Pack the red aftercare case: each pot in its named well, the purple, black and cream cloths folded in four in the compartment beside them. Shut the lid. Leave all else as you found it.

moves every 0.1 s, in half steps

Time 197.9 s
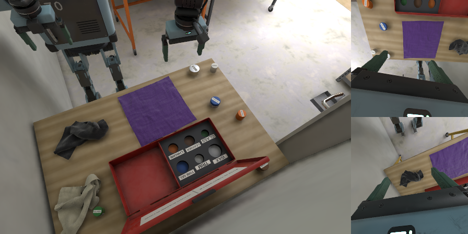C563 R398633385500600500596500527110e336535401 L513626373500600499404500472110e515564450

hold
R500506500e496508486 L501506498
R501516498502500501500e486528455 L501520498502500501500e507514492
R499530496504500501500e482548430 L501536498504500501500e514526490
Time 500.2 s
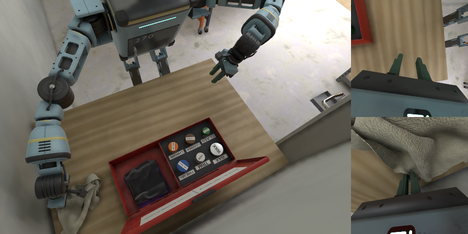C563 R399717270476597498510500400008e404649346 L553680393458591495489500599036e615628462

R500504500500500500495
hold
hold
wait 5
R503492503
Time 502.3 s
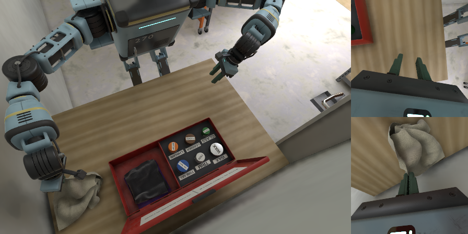C563 R408685280477597493512496401003e386631352 L553680393458591495489500599036e615628462

R523428525487492493500
R524428528487494493500
R524430528487494493500
R524430528487492495500e477478517
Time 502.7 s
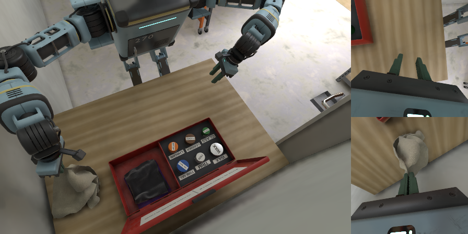C563 R413669285483597482517485402003e378626357 L553680393458591495489500599036e615628462

R526430528487492495500e482478515 L498500499
R529432532487492493500e481480517 L496498499
R530436534490492492500 L495498496499500504500
R533442539493490491500 L491494495497496509500
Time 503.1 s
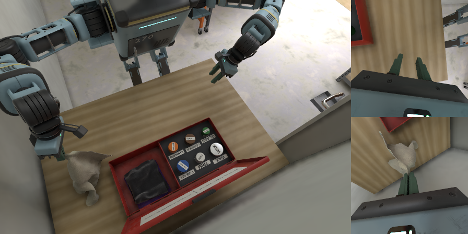C563 R420654292488595472522475406003e374622361 L552680393457590495489500599036e615628462

R538446543494488492500 L487492493497492516500
R541448546497486490500 L486492493495492520500
R544450550497486490500 L484492492495492520500
R544452550497486490500 L482490491495492520500
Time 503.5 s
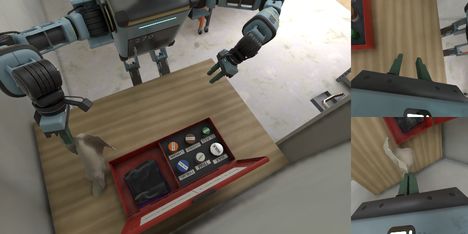C563 R429643302498595468529470409003e373619362 L549678391446583490483501599036e616631464

R544454550495486490500 L482488491495492520500
R546454550496486488500 L482490490495492520500
R545454552498486489500e502478505 L482490490495492520500e503508510
R545456552497486490500 L482490491495492520500
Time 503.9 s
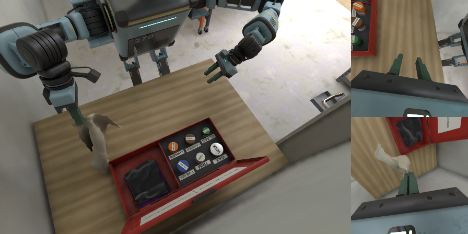C563 R438634311508593465535465413003e373616363 L545676389436575485478501597036e616634466

R545458552497486490500 L482488491495492520500
R546464550497486490500 L481490489495492520500
R544468550499488491500 L479492488496494518500
R542474549502488494500 L479492488495494515500
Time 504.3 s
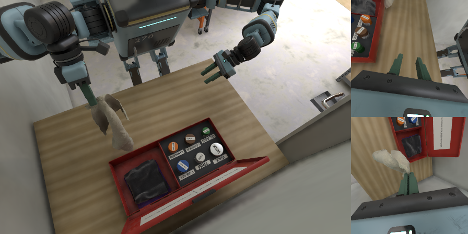C563 R449624323519591464541459418003e375612363 L540673387426564478471500596036e617637467

R540480548504488495500 L478492490495494513497
R541484546504488495500 L478494490496494511500
R543486547504488495500e517478500 L477494488495494513500
R542488549504488495500 L477494488495494513500
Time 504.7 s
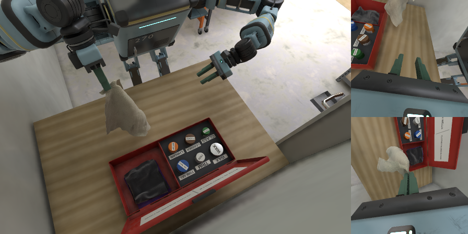C563 R459620334525591468547460421003e379608362 L535672385421555472467500594033e616639467

R540488548504490495500 L479494488493496513500e498506493
R540490548504490495500 L477492488493496513500
R542490549503488497500 L477494488496494511500
R543490547503488497500 L477494488496494511500
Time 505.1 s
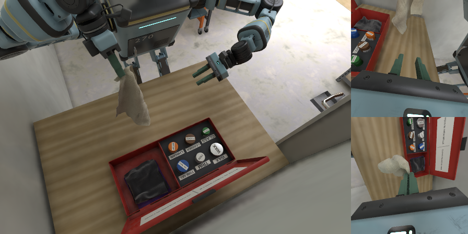C563 R468618344530591473552460424003e384604361 L530670382418547468464500593033e616641465

R543488547504488495500 L477492488493494513497
R542488549504488495500 L477492488495494513500
R538488548504488495500 L479494488496496511500
R531492539503492497500 L482496491497496509500
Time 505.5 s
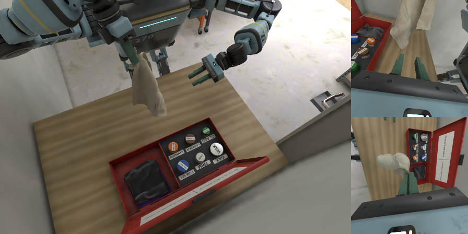C563 R477615354536591478557460428003e390601360 L525669379415538463460500592030e615645463

R523494525503494497500e522500491 L487496493497496508500
R512496513e514506490 L492498497
R503500503
hold
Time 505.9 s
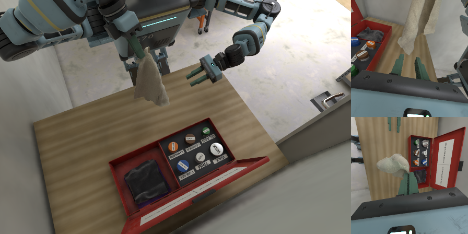C563 R481614358537591480558460429003e393601358 L523668379415535461458500591030e615646463

hold
hold
hold
hold
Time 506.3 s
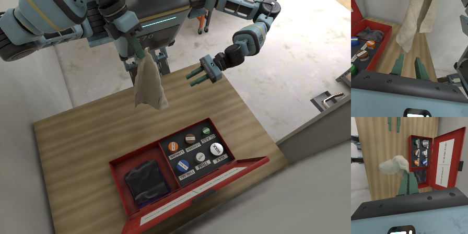C563 R481614358537591480558460429003e393601358 L523668379415535461458500591030e615646463

hold
hold
hold
hold
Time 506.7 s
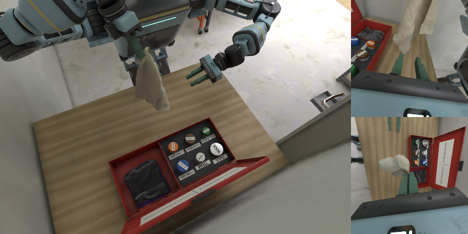C563 R481614358537591480558460429003e393601358 L523668379415535461458500591030e615646463

hold
hold
hold
hold
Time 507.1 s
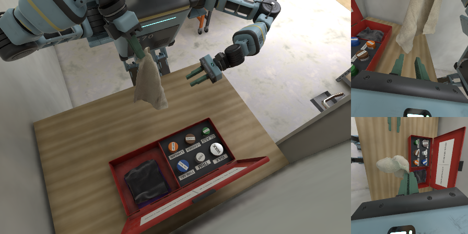C563 R481614358537591480558460429003e393601358 L523668379415535461458500591030e615646463

hold
hold
hold
hold
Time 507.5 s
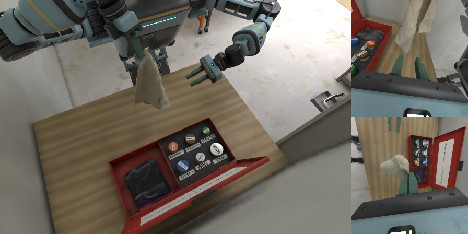C563 R481614358537591480558460429003e393601358 L524668379415535461458500591030e615646463

hold
hold
hold
hold
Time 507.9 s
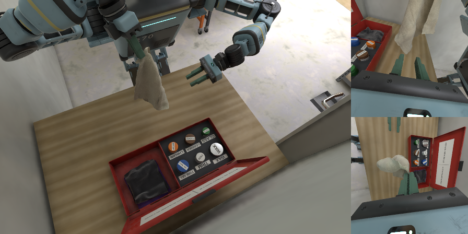C563 R481614358537591480558460429003e393601358 L524668379415535461458500591030e615646463

hold
hold
hold
hold
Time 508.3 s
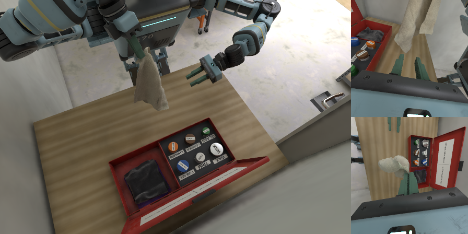C563 R481614358537591480558460429003e393601358 L523668379415535461458500591030e615646463

hold
hold
hold
hold
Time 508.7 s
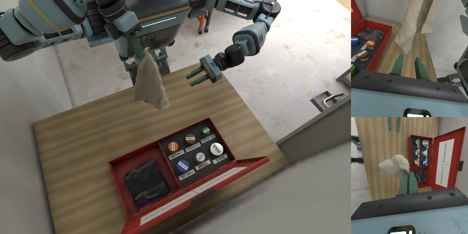C563 R481614358537591480558460429003e393601358 L523668379415535461458500591030e615646463

hold
hold
hold
hold
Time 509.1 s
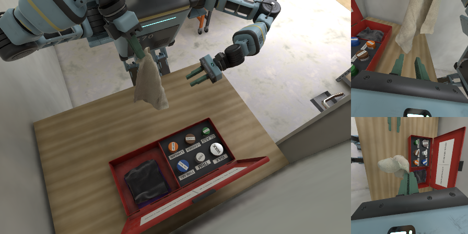C563 R481614358537591480558460429003e393601358 L523668379415535461458500591030e615646463

hold
hold
hold
hold
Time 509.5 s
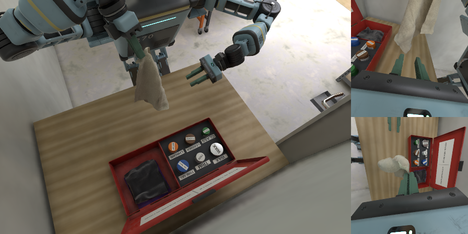C563 R481614358537591480558460429003e393601358 L523668379415535461458500591030e615646463

hold
hold
hold
hold
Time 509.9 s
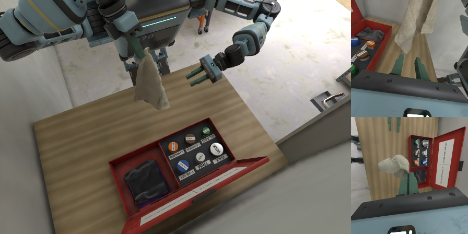C563 R481614358537591480558460429003e393601358 L523668379415535461458500591030e615646463

hold
hold
hold
hold
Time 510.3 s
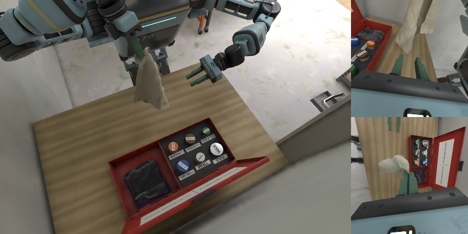C563 R481614358537591480558460429003e393601358 L523668379415535461458500591030e615646463

hold
hold
hold
hold
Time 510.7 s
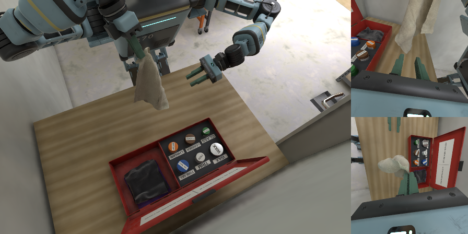C563 R481614358537591480558460429003e393601358 L523668379415535461458500591030e615646463

hold
hold
hold
hold
hold
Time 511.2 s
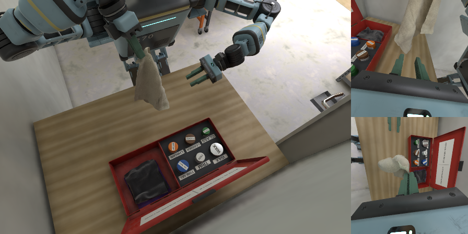C563 R481614358537591480558460429003e393601358 L523668379415535461458500591030e615646463

hold
hold
hold
hold
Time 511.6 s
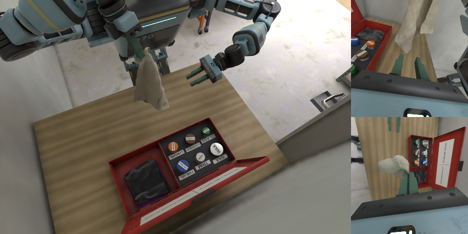C563 R481614358537591480558460429003e393601358 L523668379415535461458500591030e615646463

hold
hold
hold
hold
R508502503498494499500 L508500503499502497500
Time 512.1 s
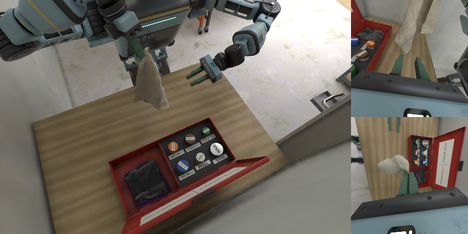C563 R481614358537591480558460429003e393601358 L523668379415535461458500591030e615646463

R516504508497486501500 L517502506501506492500
R527506514497478501500 L528504510503508486500
R536506517497472501500 L536504513503510484500
R541508521497468503500 L540506514504512482500e503478510
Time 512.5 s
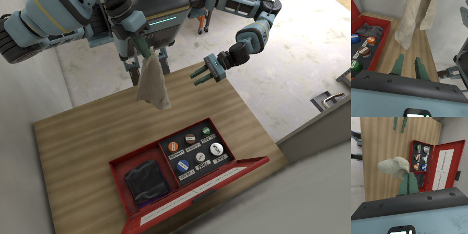C563 R486616360539591484569460440003e397601357 L529669381416543466464502593030e616644465

R541508521497466503500 L541504515505512480503
R541508521497466501500 L543504515504512478500
R541510521497466501500 L541506515504512478500
R541510521497466503500 L541506515505512480500
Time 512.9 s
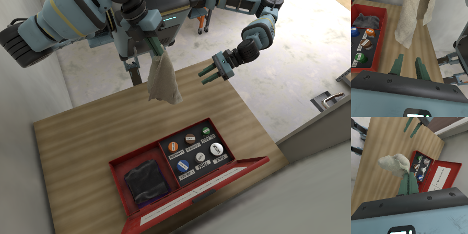C563 R495618365541591493583460460003e406602354 L538670384421556475473505596033e616639466

R540508519497468503500 L543506515505512480500
R539508520497468501500 L544504514505512480500
R539508520497466501500 L541504515505512479500e500478500
R539510520497466501500e543502498 L541504515505512479500e500478500
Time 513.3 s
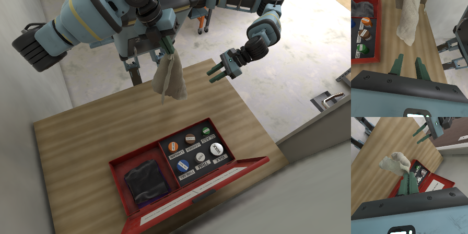C563 R504619369540592501591461483003e416603352 L548671387429568484482505598033e616636467

R539510520497468503500 L543504515503512480500e499482502
R539508520497468501500 L543504515503512480500
R541508521497466501500 L543504515505512480503
R540510519497466503500 L544506514505512479500
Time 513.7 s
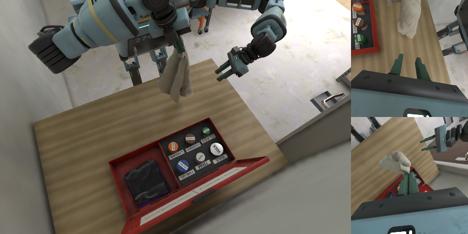C563 R513622373537593509592462508003e426604351 L557672390439579492492504600036e616633467

R538510518497468503500 L544504514505514480500
R538510520497468501500 L543504515505512480500
R536510519497468501500 L541504515503512480500
R528514516497470501500 L538504512502510482500
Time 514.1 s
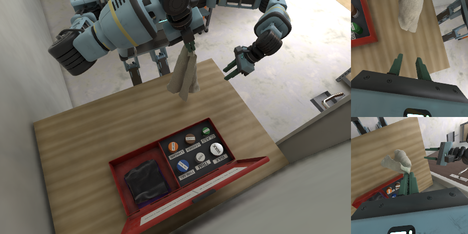C563 R522624377532593516588465531003e437606352 L567673393451587499502502600036e616631467

R519520513497476501500 L531506509503508484500
R504530508497486501500 L518508502503506491500
R490536503 L509508499e499492497
R482538498 L503508497
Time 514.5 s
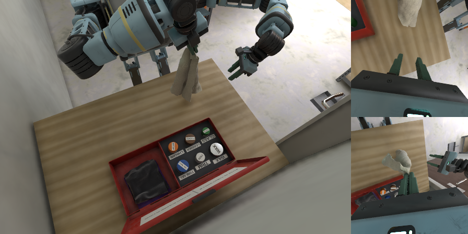C563 R523630379529594518584466542003e439609351 L572675394458591503506500600036e616630466

R478538496 L498506495
R472542494499500502500 L494510494
R467544490 L491510490
R460546486497498503500e460520488 L487508489
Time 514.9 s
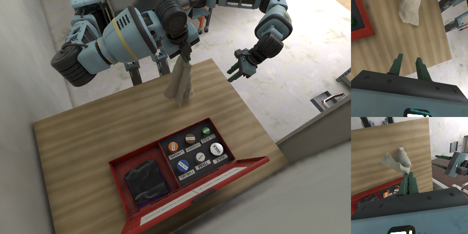C563 R517639378529594518584467542003e433615348 L571676392458591503506500600036e615630465

R455548484497496503500 L481508487
R453550483497496503500 L481508487
R453550483497498503500 L481508487
R454550481494498504500 L481510487
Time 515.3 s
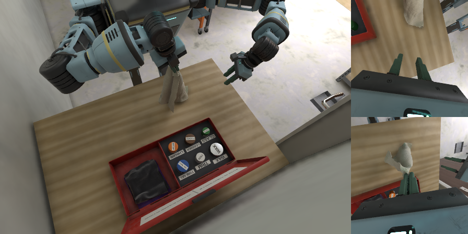C563 R507650375526595516584469545003e422621346 L567678390458591503506500600036e615631461

R453550483494498504500 L479510486
R453550483496498505500 L479508486
R454552481497496503500e453524500 L481508487
R454552481497496503500e446522502 L481508487
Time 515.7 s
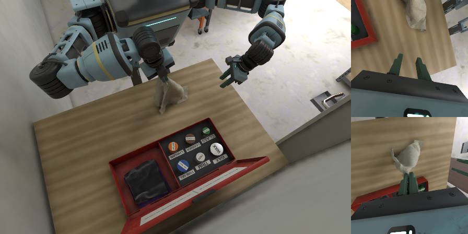C563 R497661371523596513584473547003e412627345 L562680387458591503506500600036e613631457

R453550483497498503500 L481508487
R453550483496498505500 L481510487
R454550481494498504500 L479510486
R454550481495498502500 L479508486
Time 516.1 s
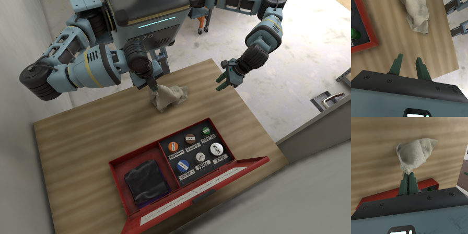C563 R486672368520597511584477550003e401633347 L558682384458591503506500600036e612632453

R454548481497498503500 L479508486
R454546481496498505500 L478510486
R455544482495498507500 L478510486e492498480
R454540481495500509500 L478510486e492498480
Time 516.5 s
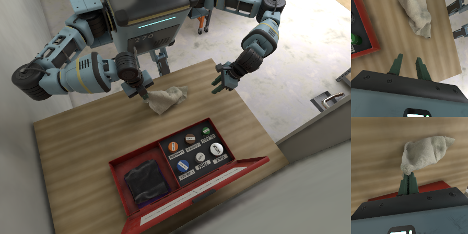C563 R476683364517598509584481551003e391638350 L553684381458591503506500600036e610632448

R454538481495500509500e463506514 L478510486e490498480
R454538481497500509500 L476508485
R454538481497500508500 L476510485
R454540481495500507500 L476514485
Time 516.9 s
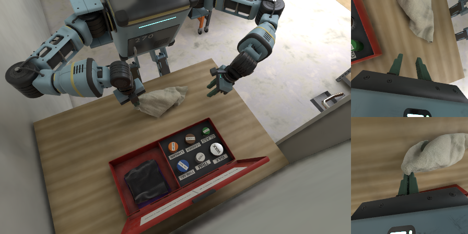C563 R465691361511599506585488552003e383640353 L548686378458591503506500600036e608632444

R454538479495500509500 L478510486
R454538481495500509500 L478510486
R454538481495500509500 L476510485
R454538481495500507500 L476510485
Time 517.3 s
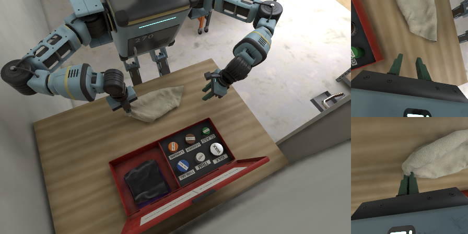C563 R455700357505600503585495552003e375643358 L543689375458591503506500600036e605634439

R456536480495500507500 L478510486
R463530485497500508500 L481510489
R474520489498500506500 L486506493
R487510493 L493504495
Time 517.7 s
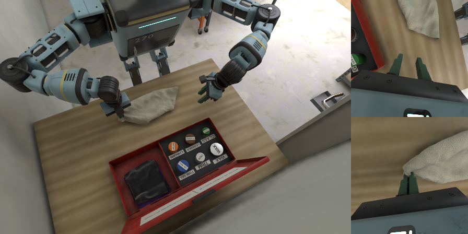C563 R447706354500600501585500552003e371644361 L538691372458591503506500600036e603635435

hold
R500500500
hold
R502498501
R506488502499502497500 L501498503
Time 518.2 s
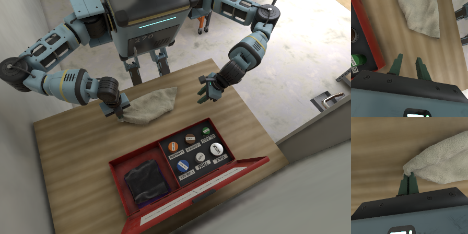C563 R447706354500600501585500552003e370645362 L538691372458591503506500600036e603635435

R511474504499504496500 L502494505
R519456507500506494500 L502492505
R524442509501508492500e509478493 L502492507e502488505
R529434508499510491500e510474491 L503490510
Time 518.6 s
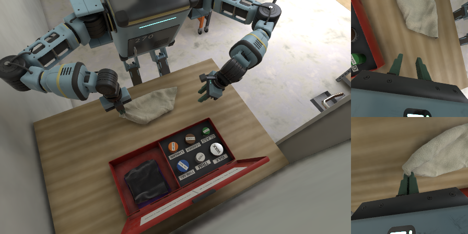C563 R451696355506600500588495548003e371642361 L539689373458591503506500600036e603633436

R531432509500510489500e512478491 L503488510
R530430511500510489500e516480491 L503488510
R531430509500510489500e514478490 L503490510
R531430509500510489500e519476490 L503490510
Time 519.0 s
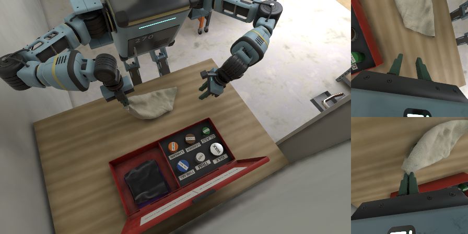C563 R458680356514599498591489541003e374637359 L539687376458591503506500600036e604632438

R531430509500512489500e519474490 L504488508
R531430509500512489500e519474490 L504490508
R531430509500510489500e523472489 L501492509
R529430508500510489500e522470491 L501488509
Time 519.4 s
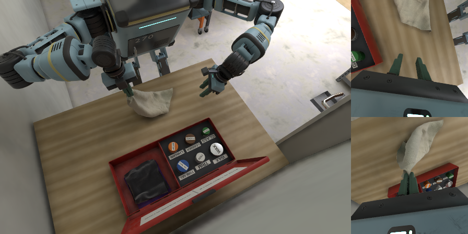C563 R465665358521598495593482533003e378631356 L540685377458591503506500600036e605631440

R527432508501510490500e522470493 L500490511e502498505
R524436504501518490500 L499488510499496504500e509500516
R523442502503526491500 L497492509499492510500e510504519
R518446502505530491500 L495488509500490513500
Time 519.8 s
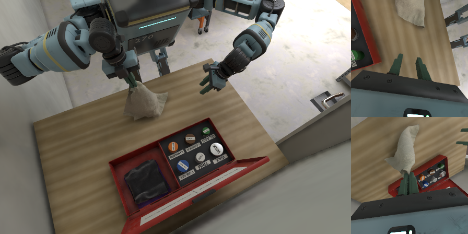C563 R470651359527596493595475518003e383624355 L540682379454589500502501600036e607631443

R517448500506534489500 L493490508499490515500
R517452500506534489500 L491492507499490515500
R517450500507534492500 L491488507499490515500
R515448499507534492500 L491488507499490515500
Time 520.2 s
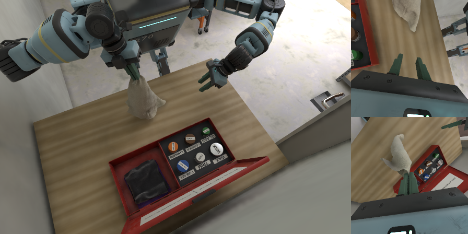C563 R474640358531594490594468491003e386619354 L538680381444583496495501600036e610633447

R516450497506534489500 L493490508499488515500
R516450497506536489500 L493490508499488515500
R515450499505536491500 L491488507497490514500
R513450498505534491500e515468505 L491488507498490516500
